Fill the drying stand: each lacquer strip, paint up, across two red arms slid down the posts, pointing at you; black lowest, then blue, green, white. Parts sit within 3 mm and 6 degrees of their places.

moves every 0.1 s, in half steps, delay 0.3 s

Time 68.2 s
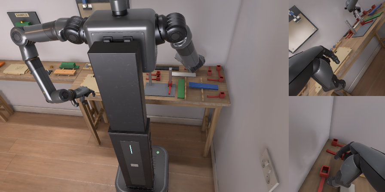C543 R590724572506592539596506473037t517510624i527582625m506543574r487540567e555653474 L395709472511595528449530419032t517487623i526421625m506456575r487460567e343598474

hold
R502518510500502500500t500501500i500498500
R501538521t500504500i500496500
R501548527i500496500
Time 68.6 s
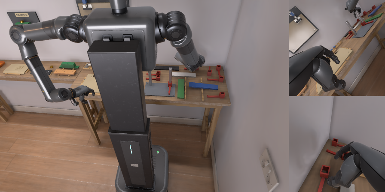C543 R590724572505592539596506473037t517510624i527582625m506543574r487540567e555651474 L395708472510595528449530419032t517487623i526421625m506456575r487460567e343597474

R502548523i500495500
R503536517501502498500t500503500i500495500
R502522510t500503500i500494500
R502510505500500500500t500503500i500494500
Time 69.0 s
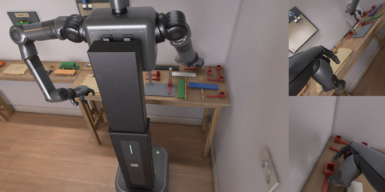C543 R590732576506592539596506472032t517513624i526579625m506543574r487540567e551650482 L395707472510595528449530419032t517487623i526421625m506456575r487460567e343596474

R502502501t500504500i500494500
Rt500504500i500494500
Rt499505500i499494500
Rt499505500i499493500
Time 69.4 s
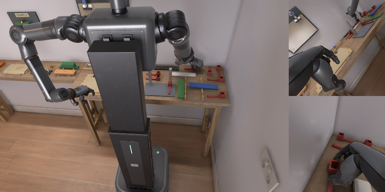C543 R591736578507592539596505471025t517516624i526572625m506543574r487540567e545647491 L395707472511595528449530419032t517487623i526421625m506456575r487460567e343596474

Rt500505500i500493500
Rt500506500i499493500
Rt501509498i499491497r500500499
Rt502518496i499483493m500500497r500500497
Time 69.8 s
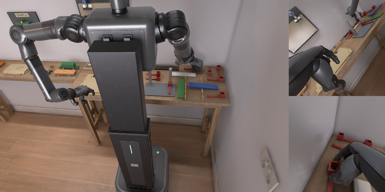C543 R591737578507592539596505471016t516521624i525564626m506543574r487540567e545647491 L395707472511595528449530419032t517487623i526421625m506456575r487460567e343596474

Rt503525493i498477489
Rm500500497r500500497
Rt504526493i498476490m500500497r500500497
R500498500m500500497r500500497
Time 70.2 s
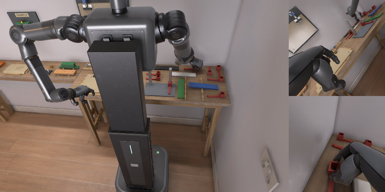C543 R591737578507592539596505471014t516522624i525562625m506544573r487540565e545647491 L395707472511595528449530419032t517487623i526421625m506456575r487460567e343596474

R500484500m500500497r500500497
R496468498500498500500
R483452490500490500500m500500497r500501497
R465440479500482500500
